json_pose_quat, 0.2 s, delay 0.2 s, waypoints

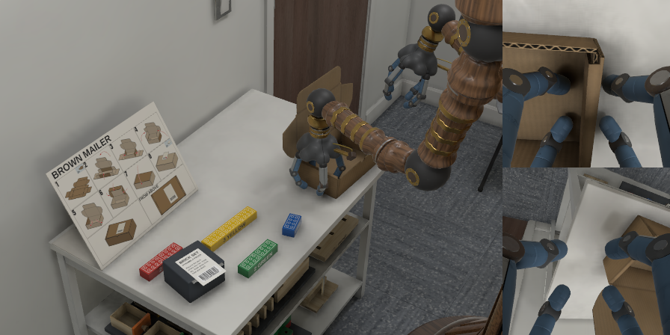R 632 -249 164, 21 27 -94, 18 93 31, 66, tips 0 -43 179, 43 0 179, 0 43 179, -42 0 179. L 615 136 25, 0 0 -100, -85 53 0, 57, tips 0 39 179, 38 0 178, 0 -38 178, -37 0 178. Base. Camera -609 1475 1445, 60 -53 -60, -67 -75 -1
{"right": {"position": [0.632, -0.249, 0.164], "rotation": [0.093, 0.106, 0.979, 0.150], "gripper": 0.066, "thumb": [0.000, -0.043, 0.179], "index": [0.043, 0.000, 0.179], "middle": [0.000, 0.043, 0.179], "ring": [-0.042, 0.000, 0.179]}, "left": {"position": [0.615, 0.136, 0.025], "rotation": [0.001, -0.483, 0.876, 0.001], "gripper": 0.057, "thumb": [0.000, 0.039, 0.179], "index": [0.038, 0.000, 0.178], "middle": [0.000, -0.038, 0.178], "ring": [-0.037, 0.000, 0.178]}, "base": [0.000, 0.000, 0.000]}

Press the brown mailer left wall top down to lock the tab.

{"right": {"index": [0.042, 0.000, 0.179]}, "left": {"position": [0.615, 0.131, 0.052], "gripper": 0.058, "thumb": [0.000, 0.040, 0.178], "index": [0.039, 0.000, 0.178], "middle": [0.000, -0.038, 0.179], "ring": [-0.038, 0.000, 0.179]}}
